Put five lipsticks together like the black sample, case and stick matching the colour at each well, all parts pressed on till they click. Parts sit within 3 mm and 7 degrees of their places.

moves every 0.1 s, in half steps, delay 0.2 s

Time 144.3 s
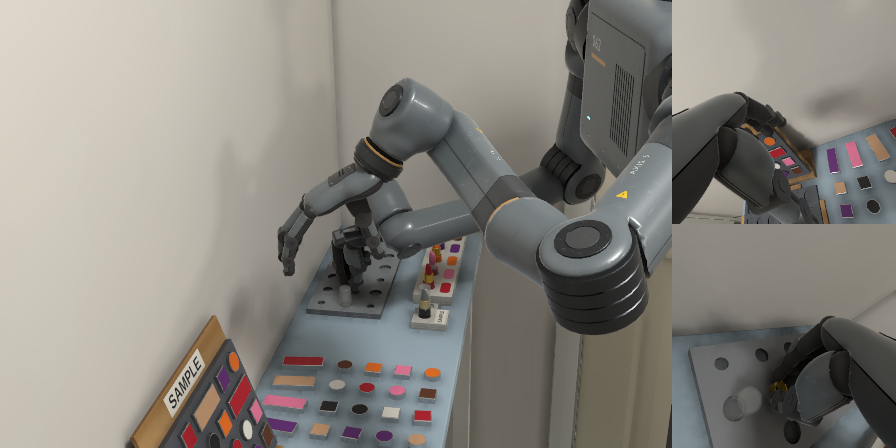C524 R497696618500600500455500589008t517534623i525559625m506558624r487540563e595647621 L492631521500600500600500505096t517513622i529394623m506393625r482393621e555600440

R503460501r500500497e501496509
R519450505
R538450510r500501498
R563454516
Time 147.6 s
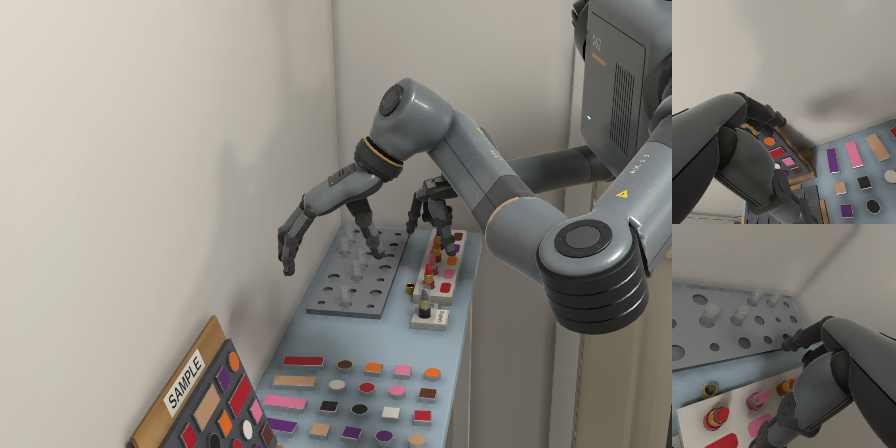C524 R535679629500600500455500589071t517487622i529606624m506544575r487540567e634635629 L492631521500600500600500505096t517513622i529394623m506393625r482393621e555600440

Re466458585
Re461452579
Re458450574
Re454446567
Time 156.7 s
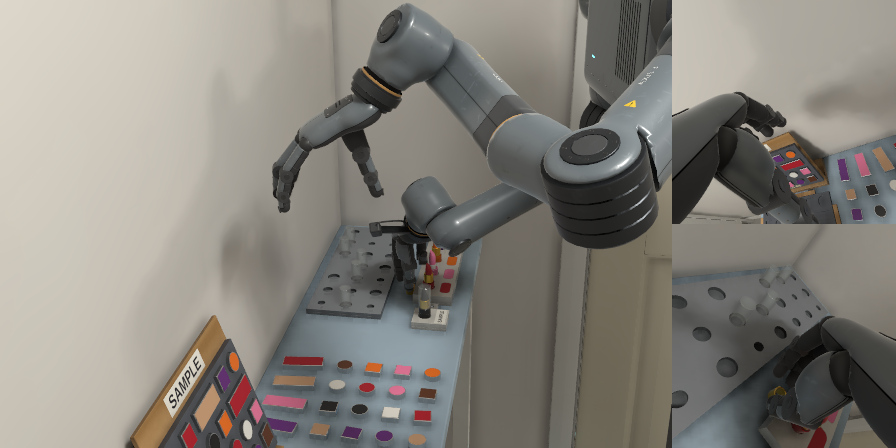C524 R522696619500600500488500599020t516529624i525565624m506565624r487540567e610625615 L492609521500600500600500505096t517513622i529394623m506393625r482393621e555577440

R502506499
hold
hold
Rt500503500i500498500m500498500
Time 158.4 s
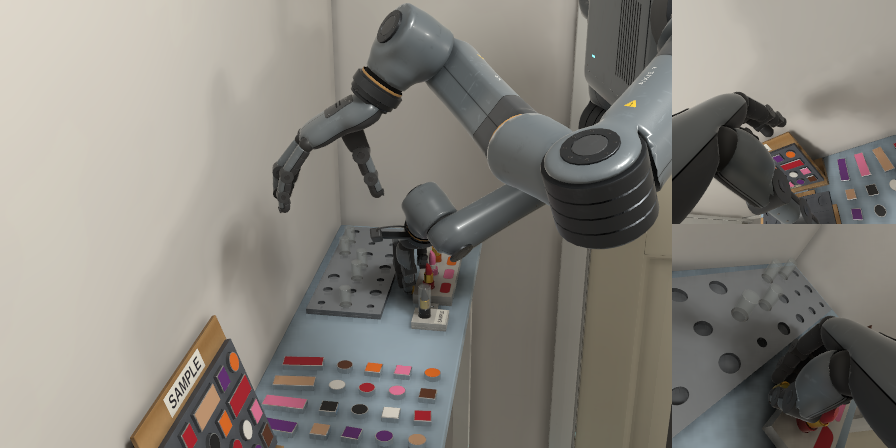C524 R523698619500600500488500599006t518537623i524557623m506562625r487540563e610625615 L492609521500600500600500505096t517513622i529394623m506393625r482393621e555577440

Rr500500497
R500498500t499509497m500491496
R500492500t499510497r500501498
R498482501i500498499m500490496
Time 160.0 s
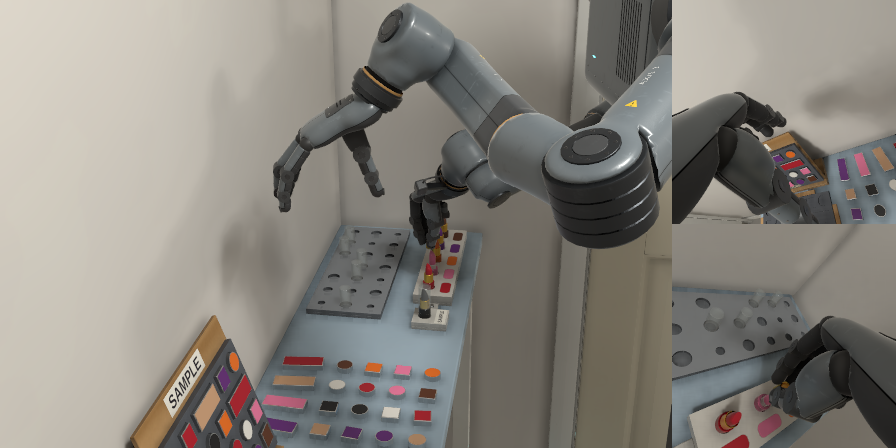C524 R534679627501600500458500591006t517537623i524556623m506562625r486543557e628615629 L492609521499600500600501505096t517513622i529394623m506393625r482393621e555577440

hold
R500500500
hold
R500504500
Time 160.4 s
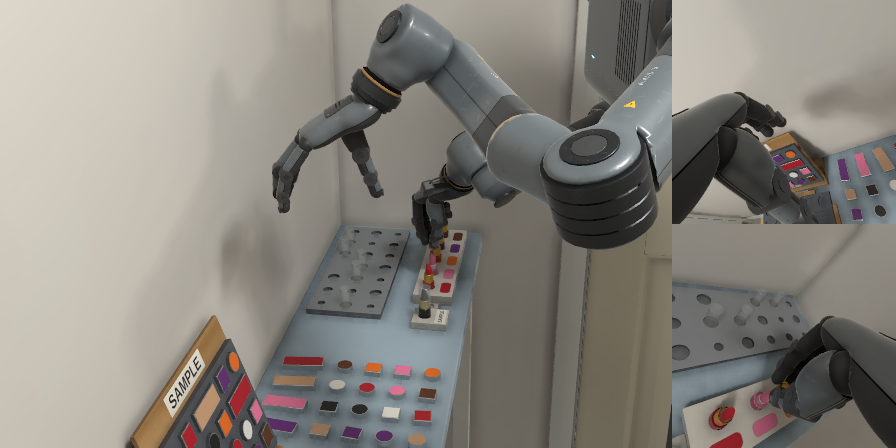C524 R534680628501600500455500589006t517537623i524556623m506562625r486543557e630613631 L492609521500600500600500505096t517513622i529394623m506393625r482393621e555577440

R497510499
R497512499
R499514498t499510497m500489495
R500520500
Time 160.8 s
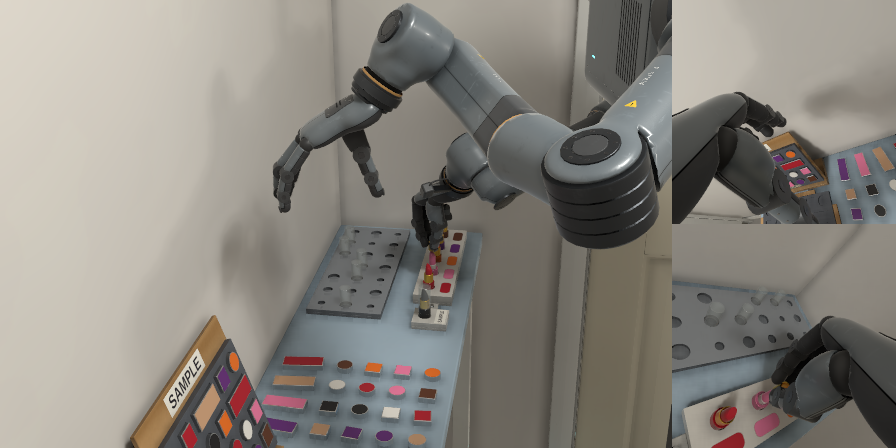C524 R534681628500600500455500589006t517537623i524556623m506562625r486543557e630614630 L492609521500600500600500505096t517513622i529394623m506393625r482393621e555577440

R500524500
R502526499e494502501
R502526499e495502503
R500520500e496502500
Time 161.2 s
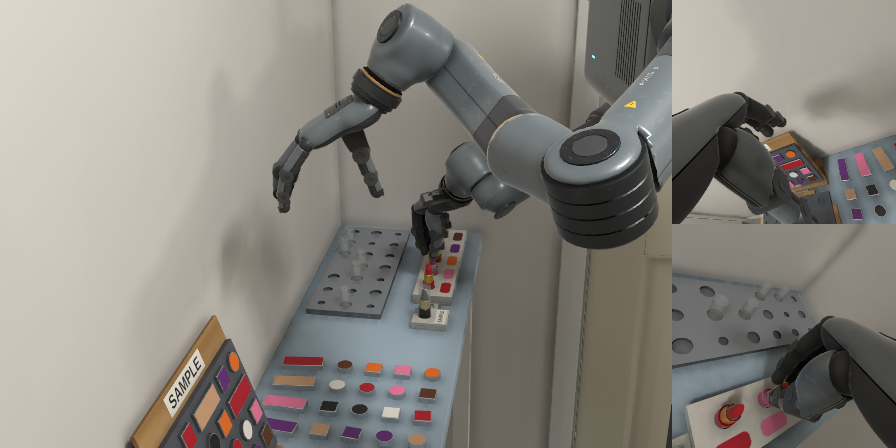C524 R534685628501600500455500589006t517537623i524556623m506562625r486543557e629615630 L492609521500600500600500505096t517513622i529394623m506393625r482393621e555577440

R500514500
hold
R500502500
hold
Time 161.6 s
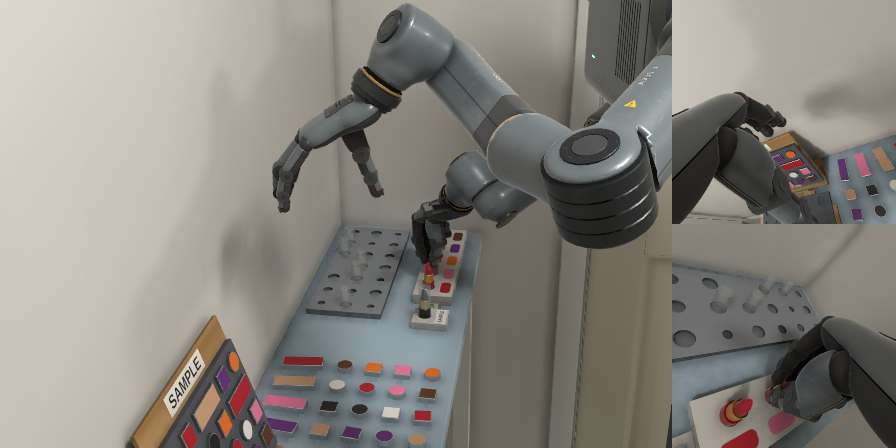C524 R534690628500600500455500589006t517537623i524556623m506562625r486543557e628615630 L492609521500600500600500505096t517513622i529394623m506393625r482393621e555577440

hold
Rt499508497m500492497
Rt500503499m500497499
Rt500499500i500501500m500501500
Rt500499500i500502500m500501500
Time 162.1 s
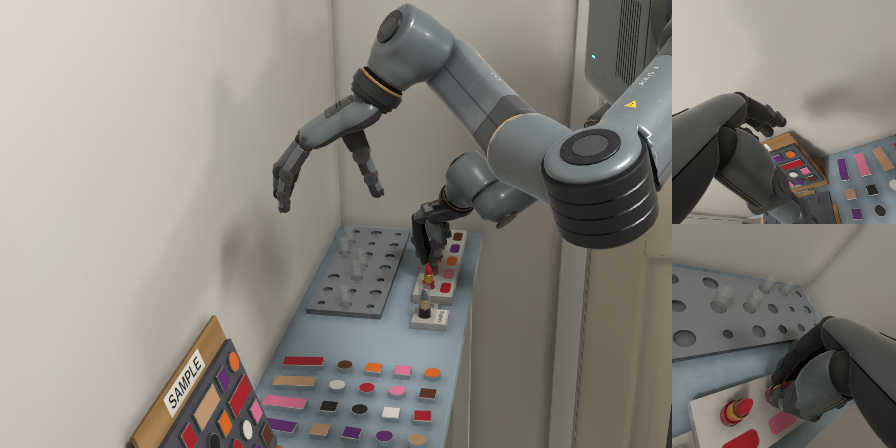C524 R534690628500600500455500589006t517537623i524556623m506562625r486543557e628615630 L492609521500600500600500505096t517513622i529394623m506393625r482393621e555577440

R500502500t500498500i500503500m500502500
hold
Rt500498500i500502501m500502500
R503500501t500498500i500501500
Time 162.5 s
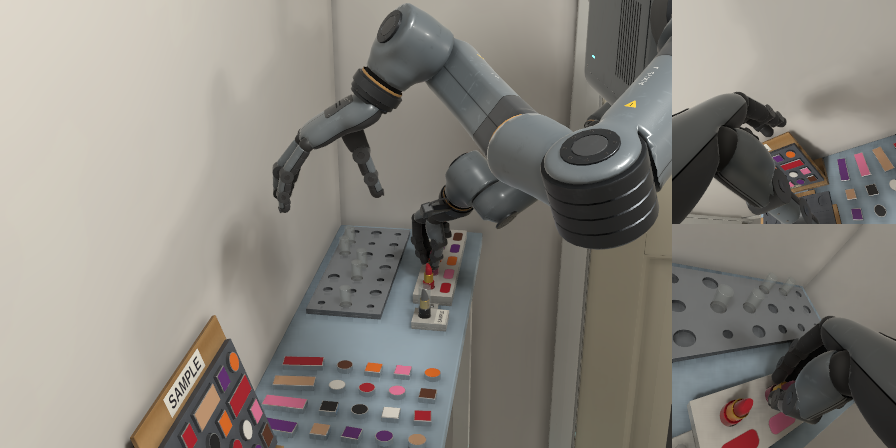C524 R534690628500600500455500589010t517534624i524557623m506564625r486543557e628615630 L492609521500600500600500505096t517513622i529394623m506393625r482393621e555577440

R504498502t500497500i500502501m500499500r500498504
R505490504t500497500i500503501r500499505
R503482505i500503501r500499505
R501486502i500503501r500499505
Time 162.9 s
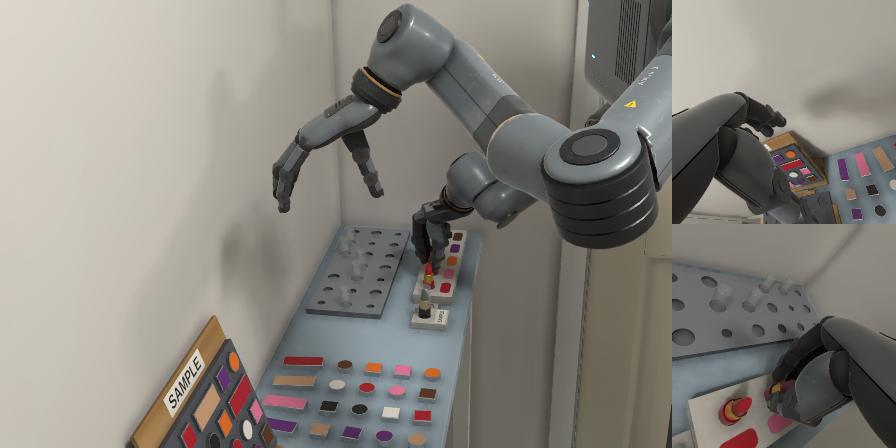C524 R534690628500600500455500589015t517531624i525560624m506565625r487542559e628615630 L492609521500600500600500505096t517513622i529394623m506393625r482393621e555577440

Ri500502500r500499504
Rr500499504
Rt500503500i500497500m500496499
Rt500505500i500496500m500494499
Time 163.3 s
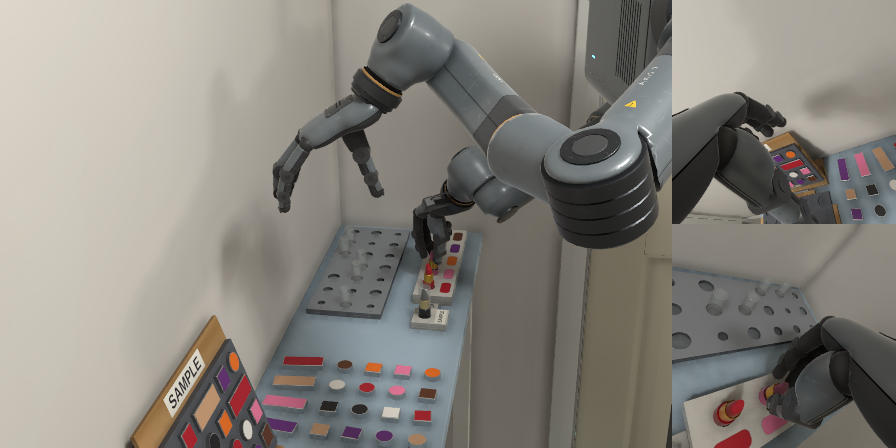C524 R535687628500600500455500589017t517530624i525563624m506564625r487541565e629614630 L492609521500600500600500505096t517513622i529394623m506393625r482393621e555577440

Rt500505500i500496500m500494500
Rt500505500i500495500m500495500
Rt500505500i500496500m500495500
Rt500500499i500495500m500499500
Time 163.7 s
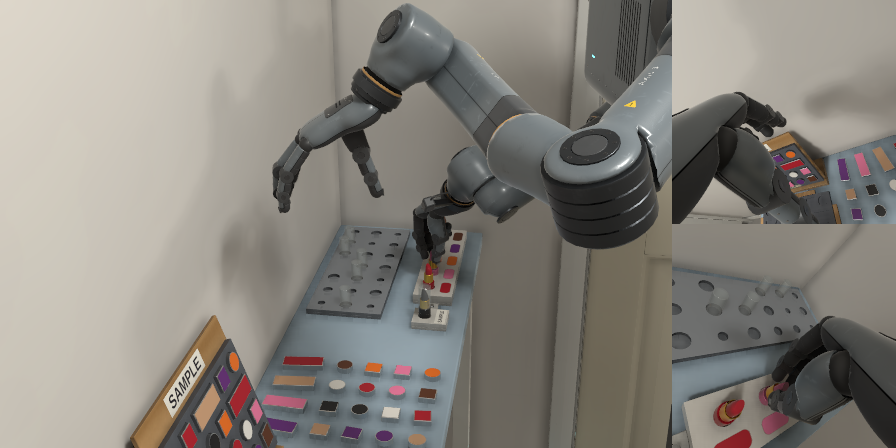C524 R535687628500600500455500589009t517534624i525560624m506559625r487540567e629614630 L492609521500600500600500505096t517513622i529394623m506393625r482393621e555577440

Rt500499500i500495500
Rt500503499i500498500m500498499
Rt501510498i500499499m500496498r500500499
Rt501514496i500497498m500494497r500500497
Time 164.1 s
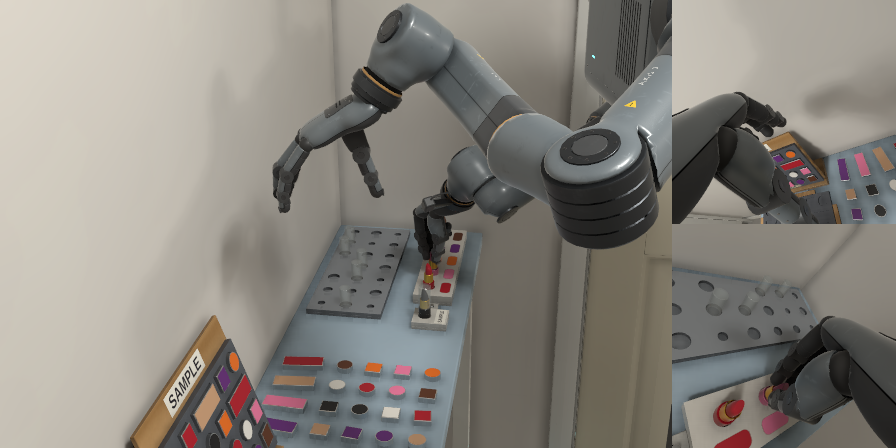C524 R535687628500600500455500589005t517534624i524555625m506557625r487540567e629614630 L492609521500600500600500505096t517513622i529394623m506393625r482393621e555577440

Ri500496498m500493497
Ri500495498r500500497
Rr500500497
Rm500492496r500500497
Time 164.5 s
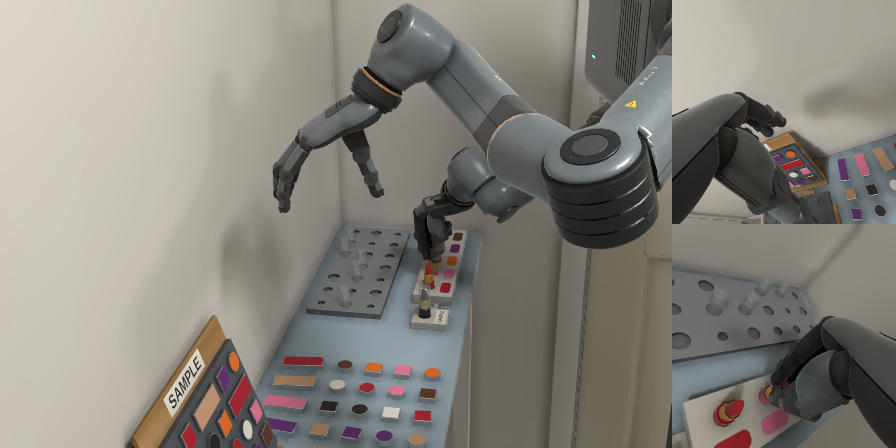C524 R535687628500600500455500589003t517537623i524555624m506557625r487540564e629614630 L492609521500600500600500505096t517513622i529394623m506393625r482393621e555577440

Rt501512496r500500497
R500502500i500495498m500491496r500500497
R500504500t501513496
R500510500i500494498r500501498
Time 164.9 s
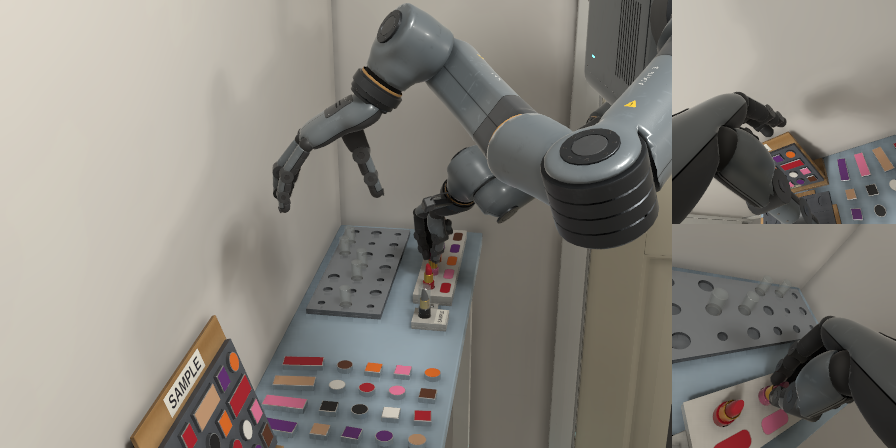C524 R535687628500600500455500589002t517537623i524555624m506557625r487540560e629614630 L492609521500600500600500505096t517513622i529394623m506393625r482393621e555577440

R503516501t502515495m500490496r500501498
R503522501
R501528502r500501499
R502532503t502516495i500494498m500491496
